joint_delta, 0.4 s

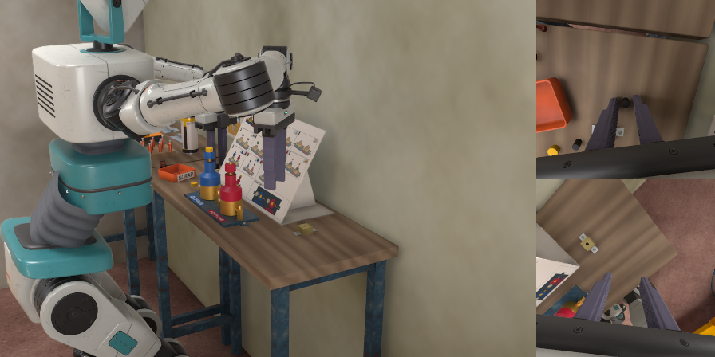R joints 135 69 -124 127 -72 88 104, 341 -292 164, 0 0 -100, -77 -63 0, 48. L joints 87 54 -97 95 87 -80 -36, 485 304 20, 0 0 -100, 97 24 0, 26. Torso joints 252. Base. Camera -354 -1477 629, 47 82 -32, 87 -50 0

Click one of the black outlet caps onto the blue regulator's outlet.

L498500499499499502500474 B500500500
